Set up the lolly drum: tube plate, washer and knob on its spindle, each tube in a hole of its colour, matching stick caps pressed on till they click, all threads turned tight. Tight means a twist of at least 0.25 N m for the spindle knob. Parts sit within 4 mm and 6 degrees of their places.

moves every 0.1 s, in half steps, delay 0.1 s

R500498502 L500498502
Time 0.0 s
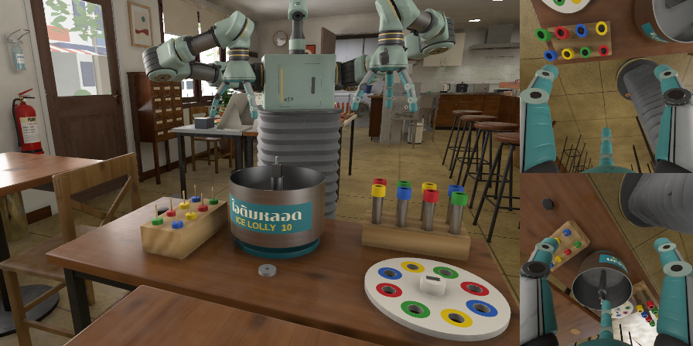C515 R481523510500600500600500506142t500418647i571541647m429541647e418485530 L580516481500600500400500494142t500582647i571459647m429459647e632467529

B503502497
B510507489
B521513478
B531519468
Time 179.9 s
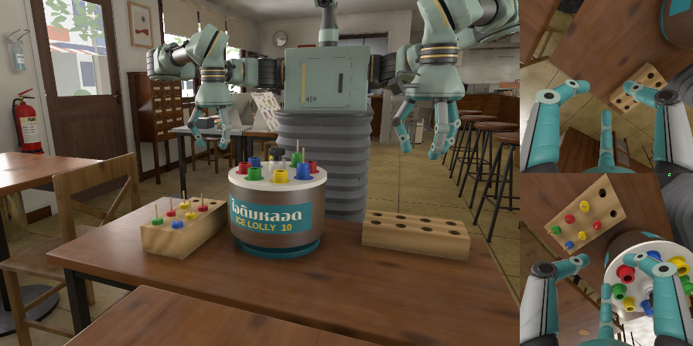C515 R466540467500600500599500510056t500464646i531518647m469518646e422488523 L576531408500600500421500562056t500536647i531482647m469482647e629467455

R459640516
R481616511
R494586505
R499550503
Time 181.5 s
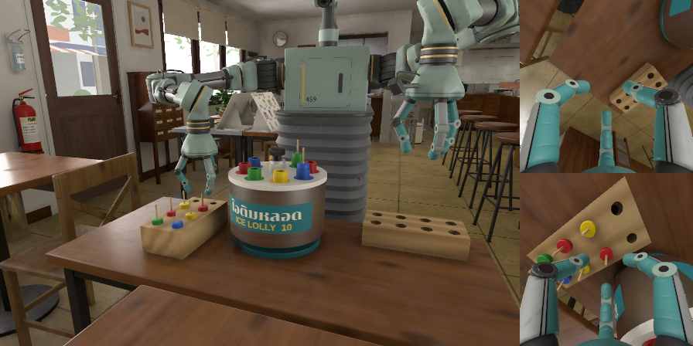C515 R456569471500600500599500510056t500464646i531518647m469518646e419503530 L576532408500600500422500562056t500536647i531482647m469482647e629467455

R504556505t500504500m504498500
R504576505i496498500
R502574504t500504500i496498500m504498500
R501550502t500504500
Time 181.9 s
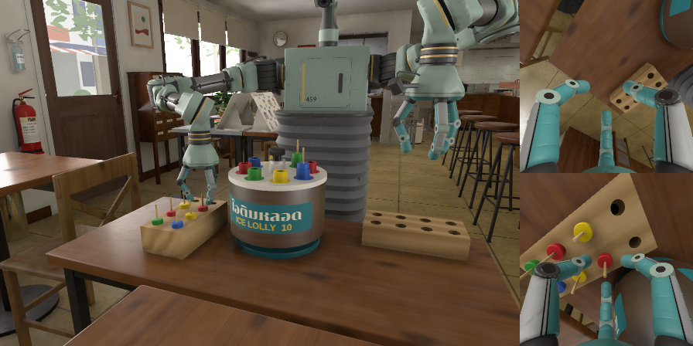C515 R457578471500600500599500510048t500468646i528516646m472516646e420507530 L576532408500600500422500562056t500536647i531482647m469482647e629467455

Rt500501500i497498499
Rt500506498i491495497m509495497
Rt500501500i497498500m502499500
Rt500507498i491495497m509495497
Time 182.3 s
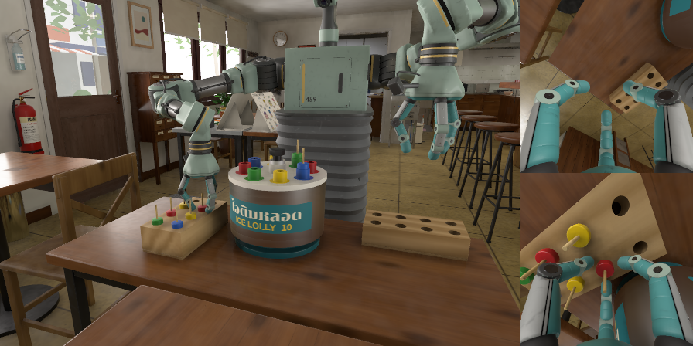C515 R457583471500600500599500510037t500472645i522513645m478513645e420511530 L576532408500600500422500562056t500536647i531482647m469482647e629467455

R501498502t500512496i486492494m514492494
Rt500505501i496498501m504498501
Rt500504503i499500504m501499504
Rt500499501i500500501m501499501
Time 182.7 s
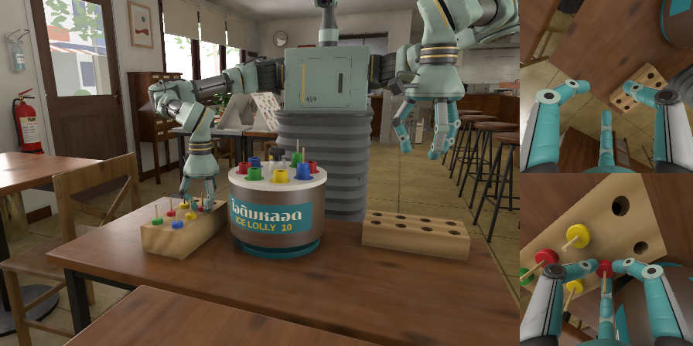C515 R457583471500600500599500510024t500478645i516509644m484510644e420511530 L576532408500600500422500562056t500536647i531482647m469482647e629467455

Rt500506497i490494494m510494494
Rt500511493i484490488m516491488
Ri486491490m514492490
R501486502t500514494i484491491m516491491
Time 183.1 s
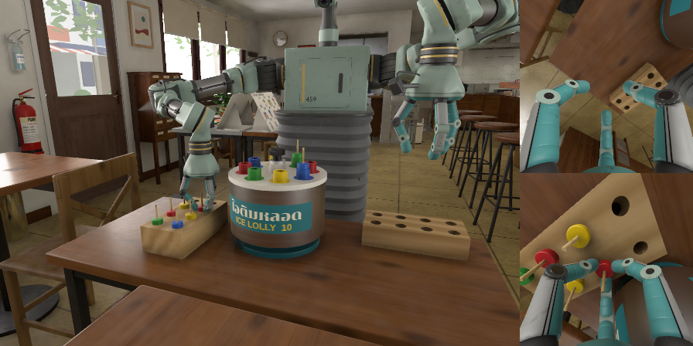C515 R457583471500600500599500510021t500479645i514508644m485508644e420511530 L576532408500600500422500562056t500536647i531482647m469482647e629467455

R501462502m516491492
R501428502
R501392502
R505364502500498500500
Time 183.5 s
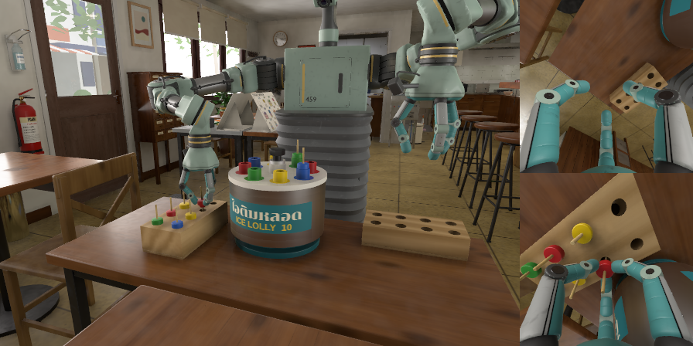C515 R457576471500600500599500510020t500480645i514508644m485509644e420509530 L576532408500600500422500562056t500536647i531482647m469482647e629467455

R509344500
R518336501
R529334500500496500500
R548338498
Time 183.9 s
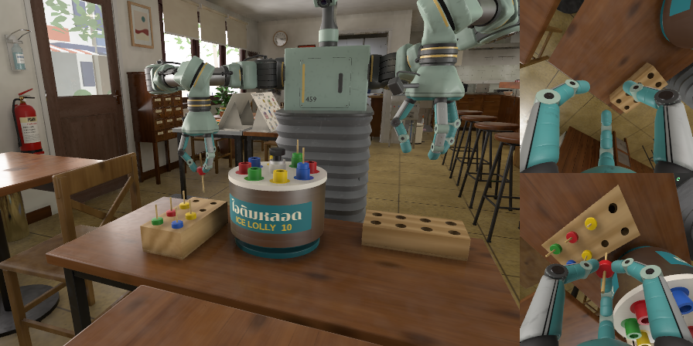C515 R458552471500600500599500511020t500480645i514508644m485509644e419497530 L576532408500600500422500562056t500536647i531482647m469482647e629467455

R566344496
R589360492502496499500
R612380491
R633408488
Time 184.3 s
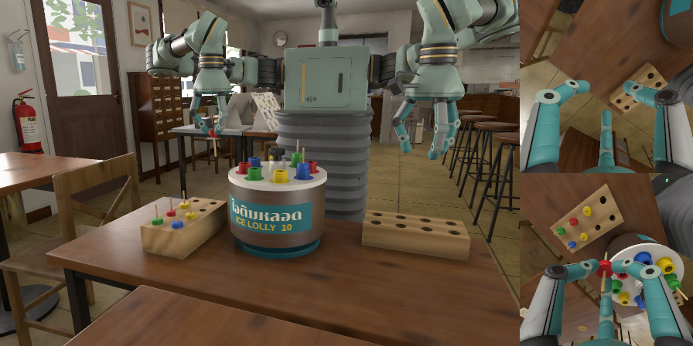C515 R469527469500600499599500513020t500480645i514508644m485509644e422483523 L576532408500600500422500562056t500536647i531482647m469482647e629467455

R650438486501498502500
R661464486500496500500
R665484486500496500500
R667500485
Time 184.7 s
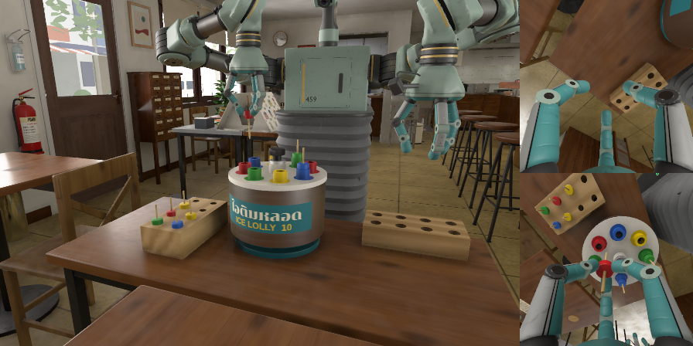C515 R493517467500600500599500515020t500480645i514508644m485509644e435475508 L576532408500600500422500562056t500536647i531482647m469482647e629467455

R665512486500496500500
R653526487
R630542491
R592554495499498498500
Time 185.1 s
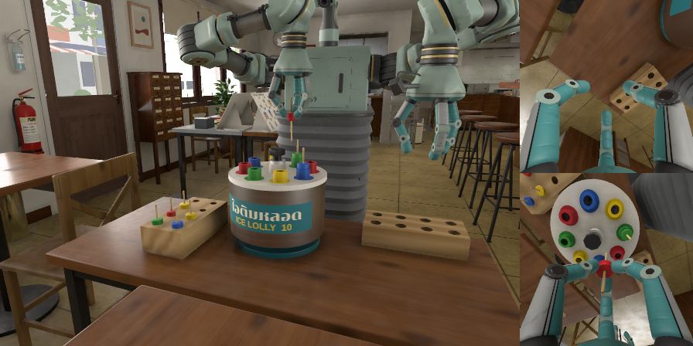C515 R520520464499600500599501517020t500480645i514508644m485509644e455475491 L576532408500600500422500562056t500536647i531482647m469482647e629467455

R550558499
R521546502
R503528503
hold
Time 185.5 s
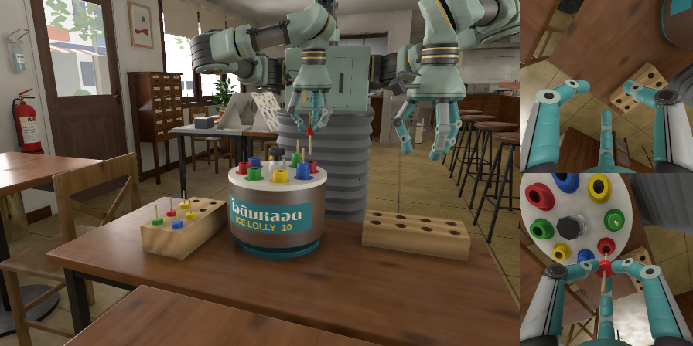C515 R529529463499600500599501517020t500480645i514508644m485509644e464482485 L576532408500600500422500562056t500536647i531482647m469482647e629467455

R499502503
hold
hold
hold
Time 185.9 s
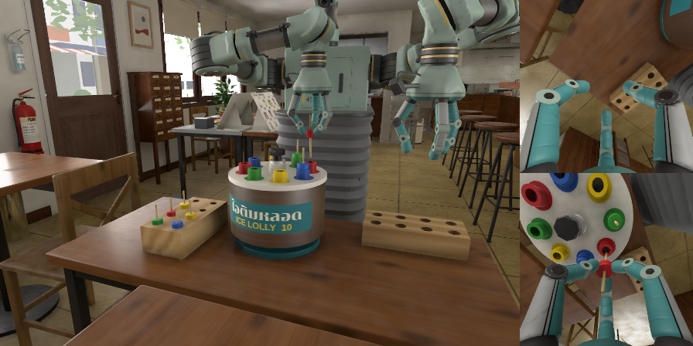C515 R529530463500600500598500517020t500480645i514508644m485509644e464483485 L576532408500600500422500562056t500536647i531482647m469482647e629467455

hold
R497498503
R495498504
hold
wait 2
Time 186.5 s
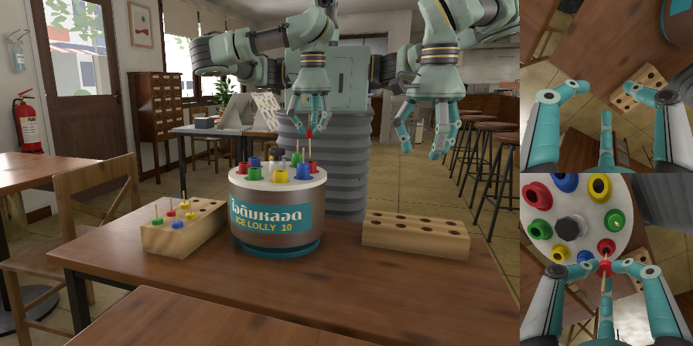C515 R529530463500600500598500517020t500480645i514508644m485509644e463483485 L576532408500600500422500562056t500536647i531482647m469482647e629467455

R499520503
R499544503
R500570504i485490492
R500580504
R499572503
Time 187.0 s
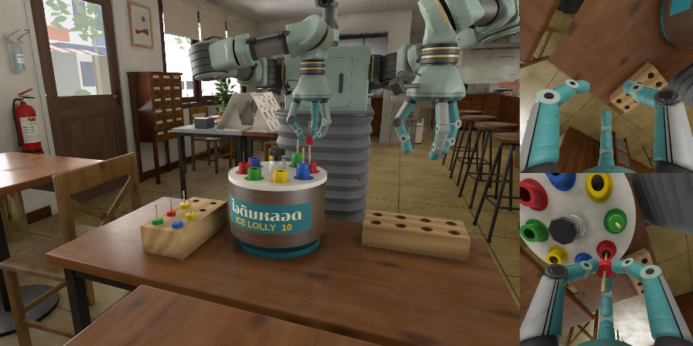C515 R529536464500600500598500517020t500479645i515508644m485509644e463487485 L576532408500600500422500562056t500536647i531482647m469482647e629467455

R499556503
R499540503
R500530504
R500530504
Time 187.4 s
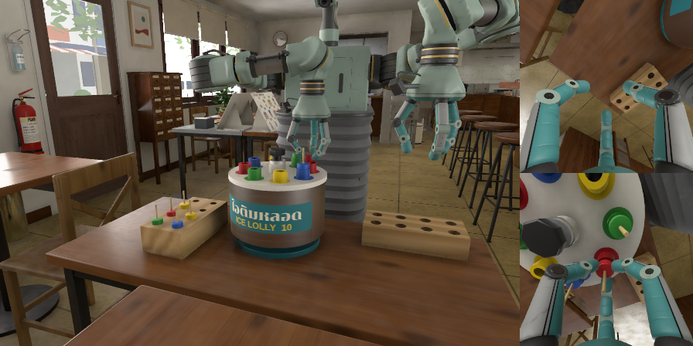C515 R529546463500600500598500517020t500480645i515508645m486509644e463495485 L576532408500600500422500562056t500536647i531482647m469482647e629467455

R497536503i484489491m516489491
R498526501i484491491m516490491
R496520502
R496508502
